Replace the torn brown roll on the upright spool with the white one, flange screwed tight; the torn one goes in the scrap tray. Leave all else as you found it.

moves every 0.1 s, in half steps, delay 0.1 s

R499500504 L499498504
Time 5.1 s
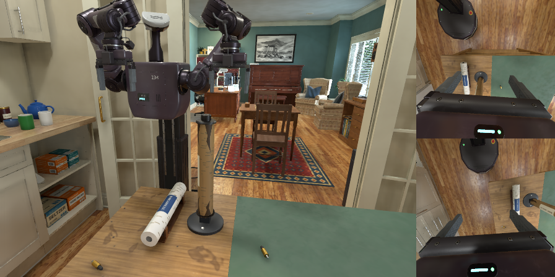C516 R422518460500600500597500474110e379454522 L519519462500600500596500473110e533453536

R499494504 L499494504
R497484503e506486497 L497482503e500484494
R497468503e501470496 L497468503e501468493
R499456504e503460497 L499456504e499458496
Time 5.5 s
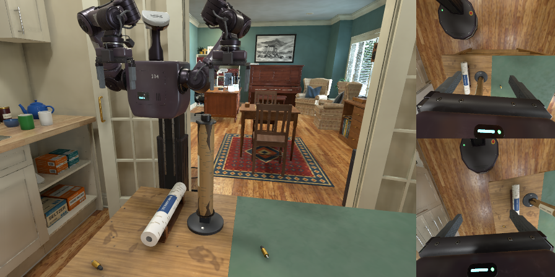C516 R422515459500600500596500474110e379452523 L519516462500600500596500473110e533452536

R499448504e513458501 L499448504e493454496
R499450504e513458501 L500448503e493454496
R499456504e506460497 L499456501e497458494
R497458503e503462497 L497458503e500458494
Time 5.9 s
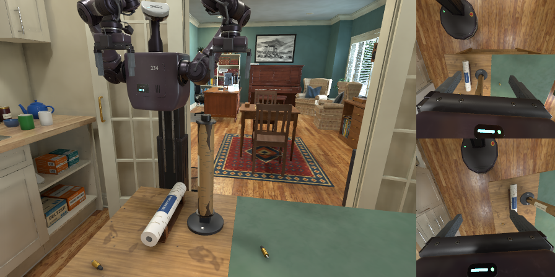C516 R422504460500600500596500474110e380443523 L519505462500600500596500473110e532442537

R497458503e504460499 L497458503e499458496
R497460503e503462497 L497458503e500460494
R499460504e504462496 L499458504e500460494
R499462504e503462497 L499460504e501460496
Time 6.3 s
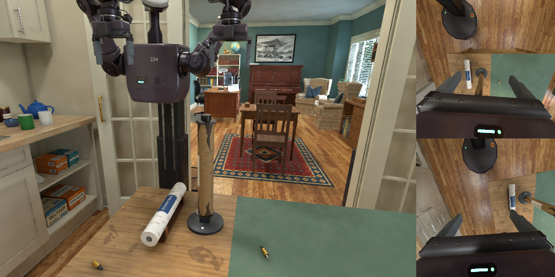C516 R422495459500600500596500474110e380433523 L519496461500600500596500473110e532433536

R499470504e496464493 L499468504e506464494
R499484504e496480493 L499484504e507480493
hold
hold
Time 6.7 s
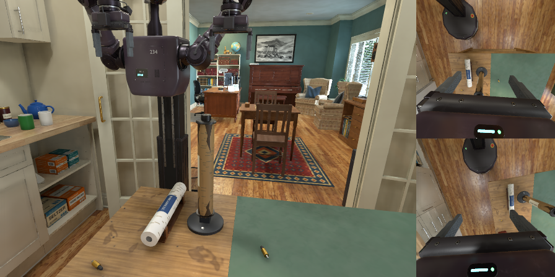C516 R422490460500600500596500474110e379426522 L519491462500600500596500473110e533425536

hold
hold
hold
B501498502
B503495508
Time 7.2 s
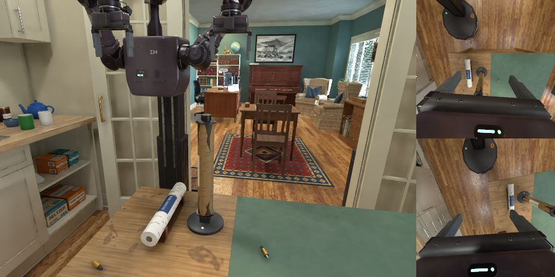C516 R422490460500600500596500474110e379426522 L519491462500600500596500473110e533426536

B505490515
B507485522
B510480529
B513476535
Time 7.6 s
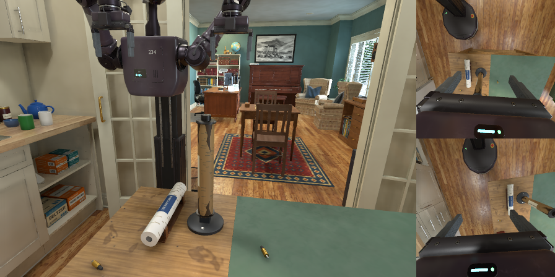C516 R423490458500600500598500478110e376426519 L519491464500600500597500477110e530425539

B515472541
B517468548
B520465554
B522461558
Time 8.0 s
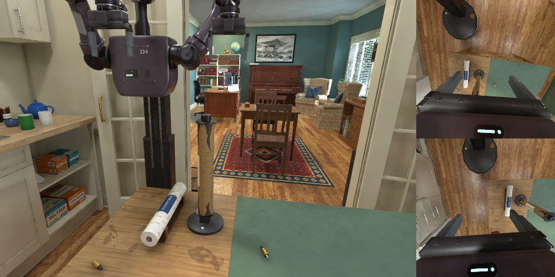C516 R423490453500600500600500490110e370426508 L518491472500600500599500490110e520425548

B523458562
B525456567
B527453572
B528451575
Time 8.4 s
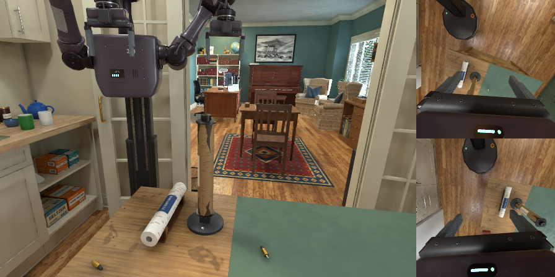C516 R426490446500600500600500510110e363426489 L515491483500600500600500509110e502425557

B529450577
B530448579
B531447580
B531446581
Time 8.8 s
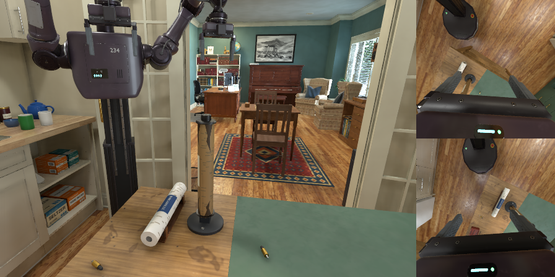C516 R430490439500600500594500533110e359426466 L508491495500600500594500533110e478426565

B531447582
B531447581
B531447580
B530448579
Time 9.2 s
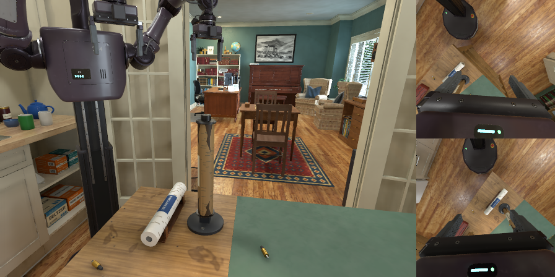C516 R438490431500600500581500559110e363426434 L497491508500600500581500558110e445426565

B529450577
B528452574
B527454570
B525456566
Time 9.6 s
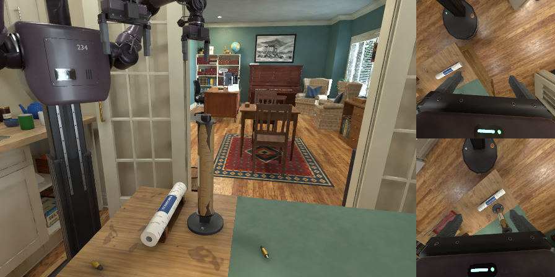C516 R445490427500600500567500574110e370426417 L487491514500600500567500574110e427426561

B523458563
B521462558
B519466552
B516469546
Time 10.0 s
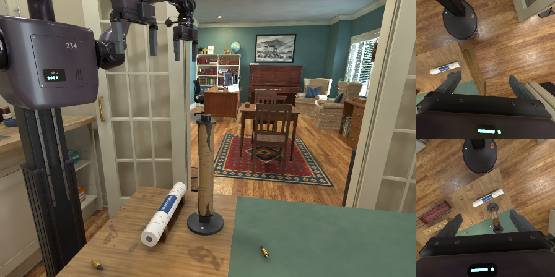C516 R452490425500600500551500586110e380426401 L476491518500600500551500586110e408426553

B514473541
B512477534
B510481527
B507486521
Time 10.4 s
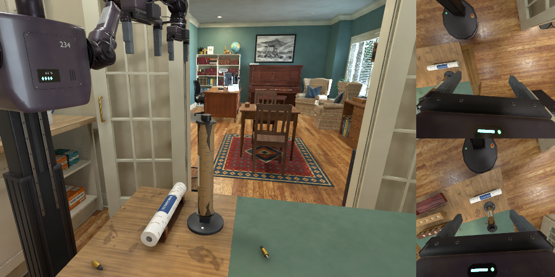C516 R457490425500600500539500592110e389426391 L468491520500600500540500592110e396426545

B505491514
B502495507
hold
hold
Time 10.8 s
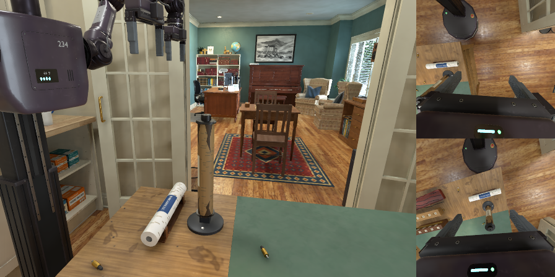C516 R459490424500600500535500594110e392426387 L466491520500600500536500593110e393426542

hold
hold
hold
R500508494501496496465 L507506470483518489460e484520527
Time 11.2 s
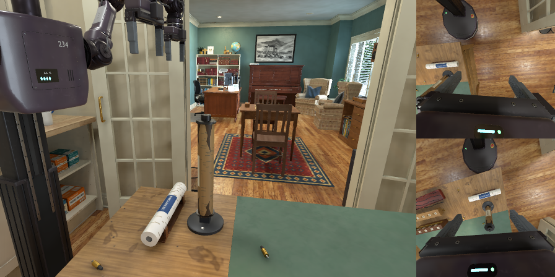C516 R459490425500600500535500594110e392426387 L466491521500600500536500593110e393426542

R506518494504494493500e502504473 L516514445463536477460e474554568
R507526496506490492500e500506463 L517514432453548470460e483588593
R510532496507488487500e503512452 L519514425451556464460e495610595
R513540493509484483500e506522435 L520514424454558459470e512622583
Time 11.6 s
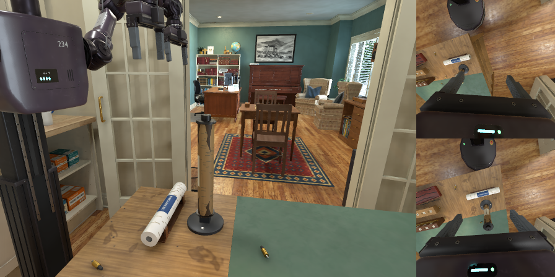C516 R460494423504600502531496595110e392427381 L469494511512596476558513581090e388437555

R516546487509482480500e510534425 L520510418458560457500e522620565
R516550485511482477500e505538422 L517508415462562456500e522598543
R511550483513480476500 L513508419466562455500e518570524
R506548486511480475500 L507506422469562452500
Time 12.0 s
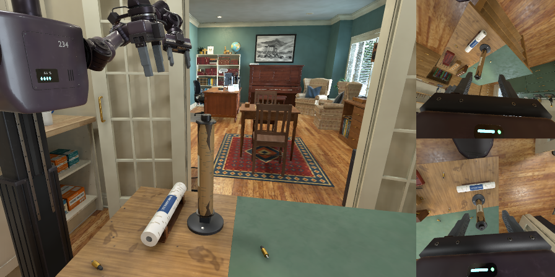C516 R464504422517598511517486598075e393433365 L474497494519577439591510540060e392461569

R503548489510480473500 L505506428471562450500
R501550490510482473500 L506506432475560449500
R501550490511482472500 L507508434476560448500
R501550487511482472500 L507510434480560446500
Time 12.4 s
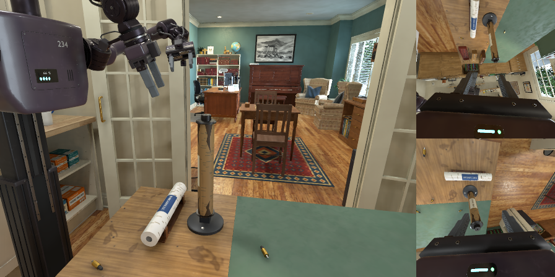C516 R466516419534591523498477597075e390442350 L476498477508555417597476494060e399471571

R500548486510484473500e479546448 L506510432482560445500
R497544489511488475500e479542456 L505510439485554448500
R496540490510490476500 L503510446487548450500e611602447
R496540490509488475500 L500510446492550449500e604572428
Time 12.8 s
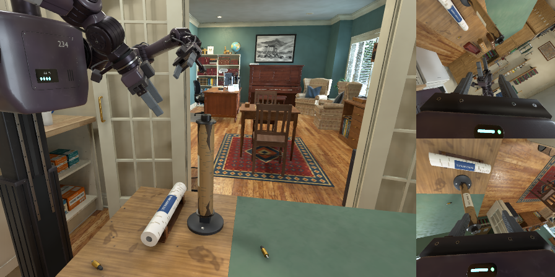C516 R467527417548580535481471594075e385452338 L479501463489543411568438461060e420487566

R497544492509488472500 L499510442492556443500e602536418
R500546489510492470500 L500514438492558441500e591496421
R501546487510494470500 L503516438495558441500e575458425
R500546489509494469500 L507516442496556442500e567436428
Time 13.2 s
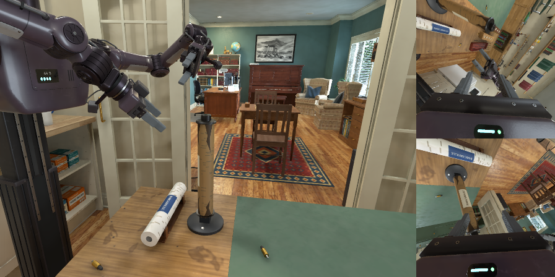C516 R468538415562564545466470589075e379467328 L480505448468547418510415448060e445492547

R501546490507496468500e480584474 L509516446497558441500e558422422
R507546490507500468500e483596480 L509518449497560441500e546406415
R510548487506504466500e494590491 L512520449500560441500e532394410
R511546489503508466500e504584501 L514522452502562442500e519392400
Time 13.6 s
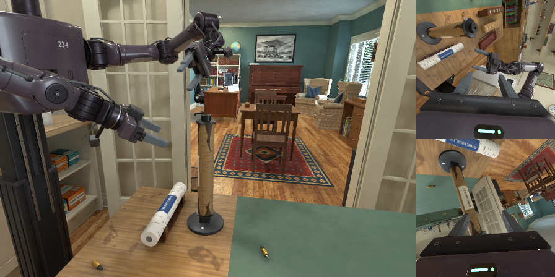C516 R469547413573547549458474587075e376482324 L483508437458560432457421457060e453478534

R517544489502510467500e510590510 L517522455503562443500e510406388
R523544492500512466500 L520522458504564445500e502422380
R525544494499516467500 L520526460509566446500
R528540494496520470500 L521526462512566449500
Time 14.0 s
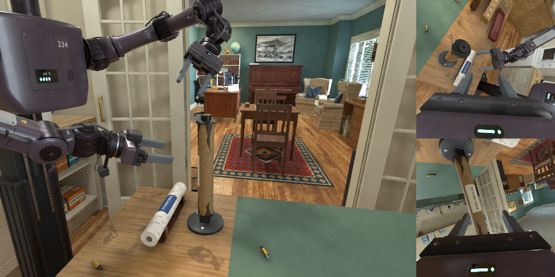C516 R473558410586527543460483590075e377500326 L487513427460579454414450488060e456457511

R530536496494522472500 L521526462512566452500
R528530497493520473500 L523524463513568453500
R525524500493518479500 L526526466517570455500
R521518502494516483500 L526524466520568458500
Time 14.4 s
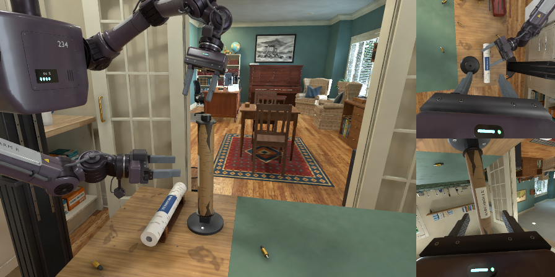C516 R481567408596507527473495596075e385520337 L494520417479596483409487540060e448445480

R516512501496512487500 L524522470520562463500
R510506501497508492500 L518518479516546473500
L507508493507522487500
hold
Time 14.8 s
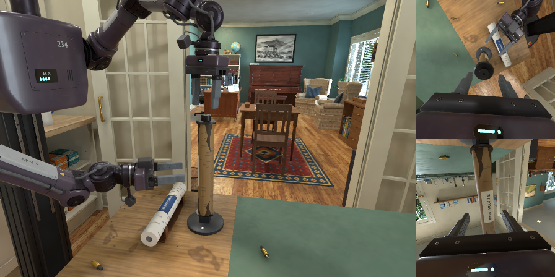C516 R484570408598500519481500598075e387525342 L499524411498600500429499571060e441445467

L499500507499500499500
hold
hold
L496500501
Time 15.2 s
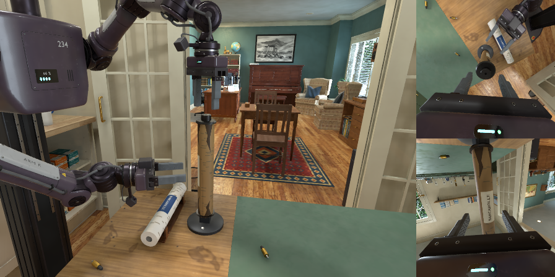C516 R484570408598500519481500598075e387526343 L499524411500600500431500573060e441445467

hold
R497498503 L493500504
hold
R497498503
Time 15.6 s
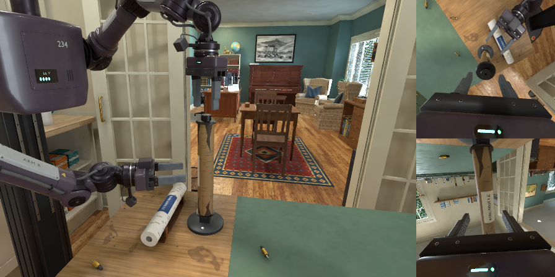C516 R484570408598500519481500598075e387525343 L499524411500600500431500573060e441444467

hold
hold
R518498504500500500485 L497510503500514500480
R541498510e525498520 L499520504500528500500
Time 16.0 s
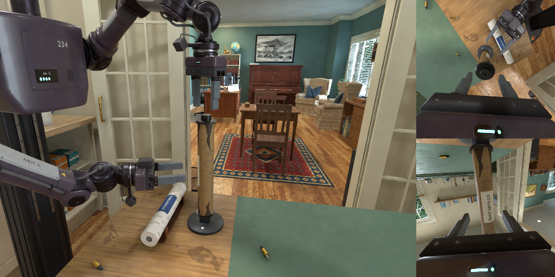C516 R484570408598500519481500598075e387525343 L499524411500600500432500574060e441444467

R562496514e535498530 L500524506499532501500
R571498517e535502536 L501522504499532501500
R561498516499502501500e530504533 L500522506500532500500
R542496509e521502524 L499520504500530500500
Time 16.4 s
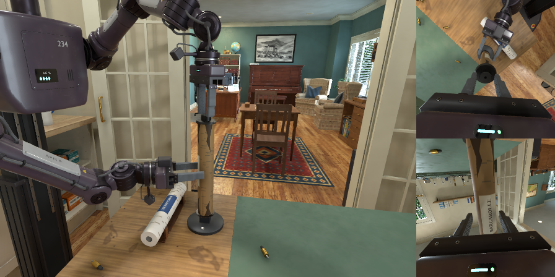C516 R500570411598500518482500598060e395526350 L499531411499600500455499590040e442445468

R518496504 L496510501499518499500
R503498503
hold
hold
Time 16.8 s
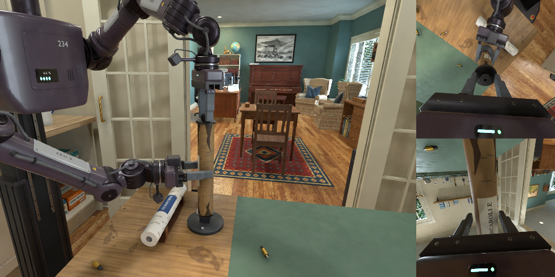C516 R503570412598500518482500598060e396526351 L499532411500600500463500593040e442445468

hold
L499500504
R499498501500500500483 L497500503500500500460
L497498503
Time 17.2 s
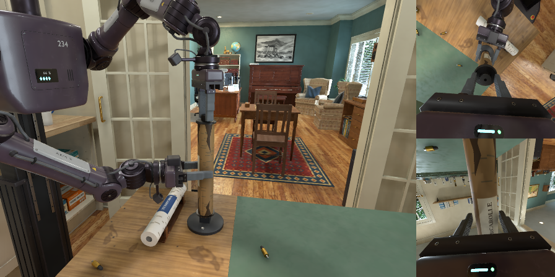C516 R503570412598500518482500598060e396526351 L499532411500600500463500593040e443445468

hold
hold
hold
R497498497500500500494
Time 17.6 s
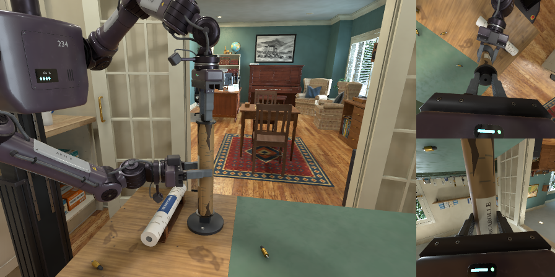C516 R503570412598500518482500598046e396526352 L499532411500600500463500593027e442445468

L497498503500474500500
L497498503500430500500
L497498503500402500500e521538490
L497498503500394500500
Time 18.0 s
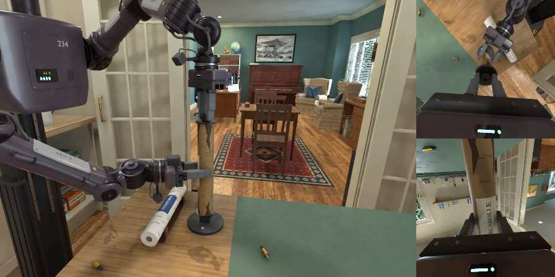C516 R503570412598500519481500598046e396526351 L499532411500600500433500574027e444446468

L497498503500392500500
L497498503500392500500
L496498504500394500500
L496498504500394500500e504514490
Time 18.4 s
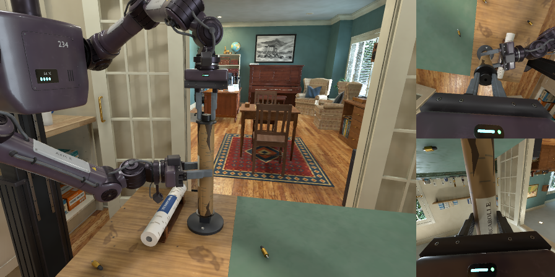C516 R503570412598500519481500598046e396526351 L500532411500600500400500500027e448453469

L496498504500392500500
L494498503501392499500e497508486
L494498503501392501500e493502484
L494498503500394500500e497502489
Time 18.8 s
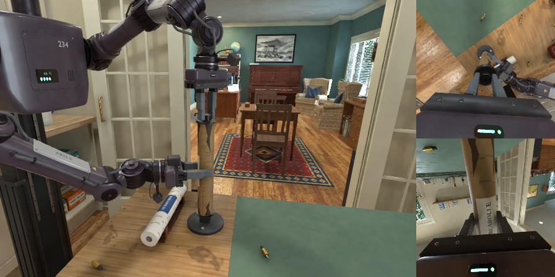C516 R503570412598500519481500598046e396526351 L500532411500600500441500420027e448454469

L494498503501394499500e499508487
L496498504500392500500e500510486
L497498503500392500500e496506487
L496498504500392500500e497504486
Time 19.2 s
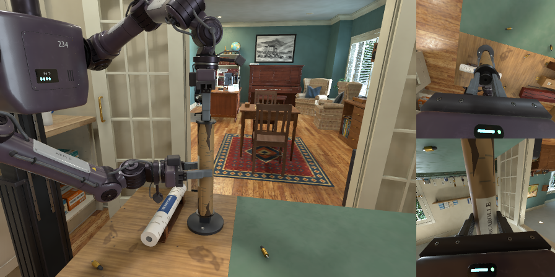C516 R503570412598501519481500598046e396526351 L500532411500600500519500402027e448454469

L494498503501394499500e499506487
L496498504500392500500e500508486
L496498504500392500500e497508486
L496498504500394500500e497506486
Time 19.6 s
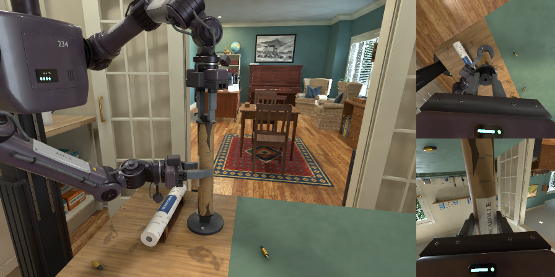C516 R503570412598500519481500598046e396526351 L500532411500600500580500440027e449454469

L494498503500394500500e497504486
L496498504500392500500e499506487
L496498504500392500500e499508484
L496498504500392500500e499508484
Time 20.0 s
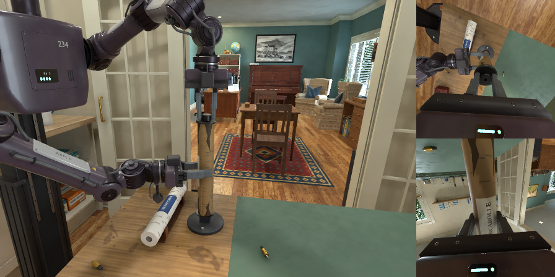C516 R503570412598500519481500598046e396526351 L500532411500600500596500528027e448454468

L496498504500392500500e497504486
L496498504500394500500e497504489
L496498504500394500500e500510489
L496498504500392500500
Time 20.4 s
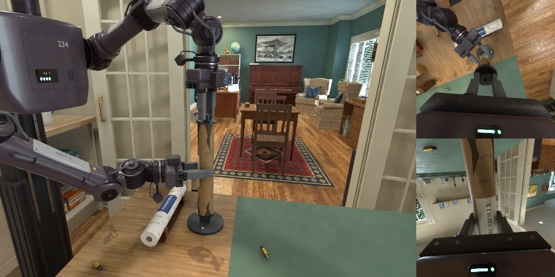C516 R503570412598500519481500598046e396526351 L500532411500600500554500584027e448454468

L496498504500416500500
L496498504500460500500
hold
L494498503
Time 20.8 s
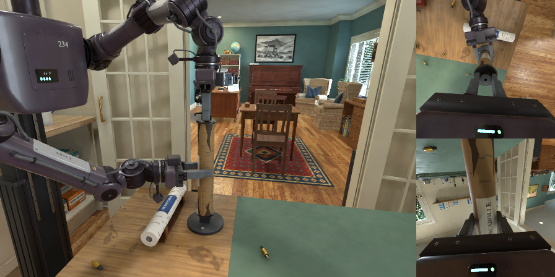C516 R503570412598501519481500598046e396526351 L500532411500600500508500600027e449457468

hold
L494498503500500500515
L496498504500500500511
hold
hold
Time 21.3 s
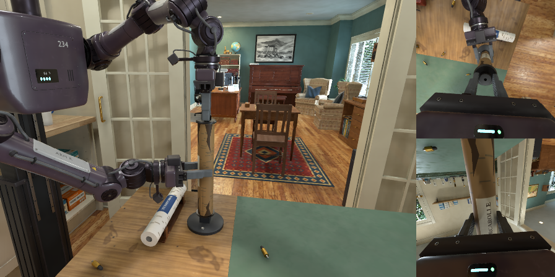C516 R503570412598500518482499598046e396526351 L500532411500600500508500600042e449457468

hold
hold
L496500501500526500500
L496500501500570500500e490490490
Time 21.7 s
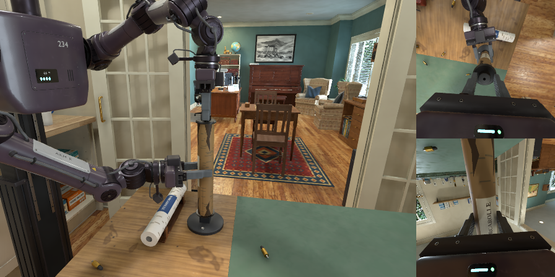C516 R503570412598500518482499598046e396526351 L500532411500600500511500599038e449457468

L494500503500598500500
L494498503500608500500
L496498504500608500500
L497500503500608500500
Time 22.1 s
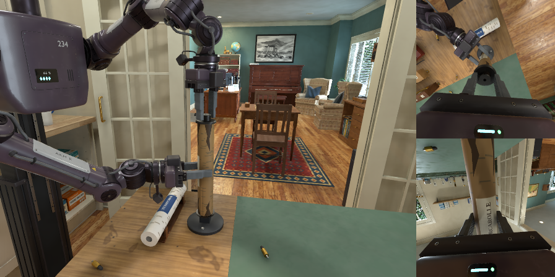C516 R503570412598500518482499598046e396526351 L499532411500600500576500565038e447453468

L497500503500608500500e496502490
L496498501500608500500e501512493
L497498503499606501500e501510493
L497500503500606500500e500508492
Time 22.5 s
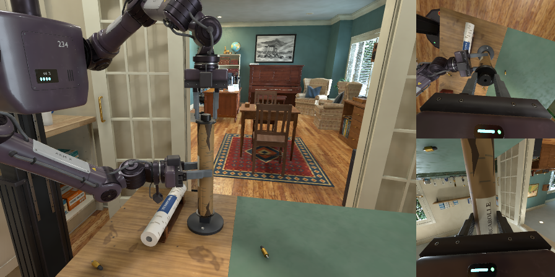C516 R503570412598500518482499598046e396526351 L499532411500600500598500478038e446451468

L497500503500608500500e499506490
L496500501500610500500e500506492
L496498501499608499500e503508492
L496500501500608500500e500508494
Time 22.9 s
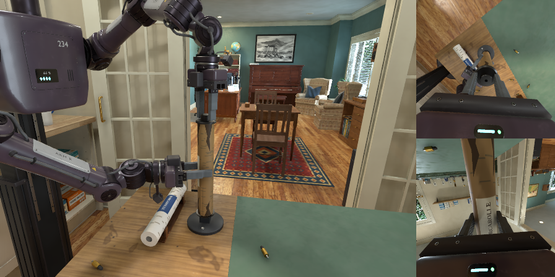C516 R503570412598500518482499598046e396526351 L499532411500600500557500418038e446450468

L497500503500608500500e500508492
L497498503500608500500e500508492
L496498501500608500500e500508492
L496500501500608500500e499506493
